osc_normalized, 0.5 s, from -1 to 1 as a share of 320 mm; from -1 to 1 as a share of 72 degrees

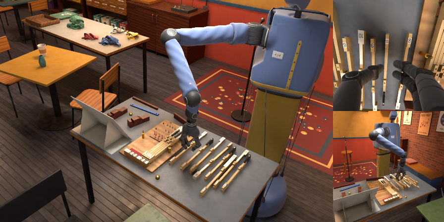R 687 -386 125, -7 0 -100, -21 -98 1, 22, tips 0 -23 177, 15 21 178, -15 21 178. Base. Camera 1999 87 1293, -75 -37 -55, -45 89 2

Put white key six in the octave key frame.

[-0.048, 0.203, -0.115, -0.011, -0.042, -0.001, 0.72, 0.000, 0.000, 0.000, 0.000, 0.000, 0.000, 0.000, 0.000, 0.000, 0.000, 0.000, 0.000]
